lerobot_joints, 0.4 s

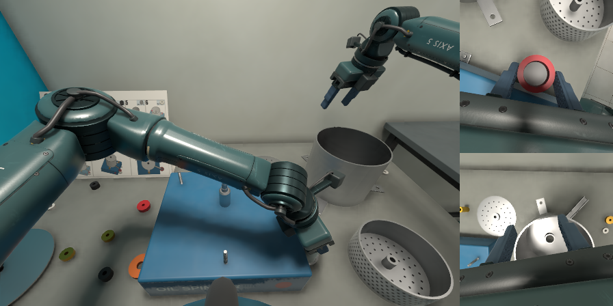R joints 110 42 -101 59 -80 80 2, 638 -339 261, 33 8 -94, 25 -97 1, 65. L joints 97 -3 -104 104 -103 48 34, 320 -193 95, 9 -50 -86, -98 -18 -1, 54. Torso joints 265. Base. Head -2 38. Camera 116 -3 486, 79 -3 -62, -3 -100 0
{"right_j1.pos": 110.0, "right_j2.pos": 41.8, "right_j3.pos": -100.7, "right_j4.pos": 58.9, "right_j5.pos": -79.8, "right_j6.pos": 80.1, "right_j7.pos": 1.9, "right_grip.pos": 59, "left_j1.pos": 97.1, "left_j2.pos": -2.9, "left_j3.pos": -104.1, "left_j4.pos": 103.6, "left_j5.pos": -103.5, "left_j6.pos": 47.9, "left_j7.pos": 33.7, "left_grip.pos": 50, "t1.pos": 265.4, "forward.pos": 0.0, "left.pos": 0.0, "turn_left.pos": 0.0, "pan.pos": -1.9, "tilt.pos": 38.1}

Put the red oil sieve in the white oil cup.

{"right_j1.pos": 110.0, "right_j2.pos": 41.8, "right_j3.pos": -100.7, "right_j4.pos": 58.9, "right_j5.pos": -79.9, "right_j6.pos": 80.1, "right_j7.pos": 1.9, "right_grip.pos": 59, "left_j1.pos": 96.8, "left_j2.pos": -2.5, "left_j3.pos": -104.5, "left_j4.pos": 104.0, "left_j5.pos": -104.1, "left_j6.pos": 47.7, "left_j7.pos": 33.9, "left_grip.pos": 45, "t1.pos": 265.4, "forward.pos": -0.1, "left.pos": 0.0, "turn_left.pos": 0.0, "pan.pos": -1.9, "tilt.pos": 38.1}
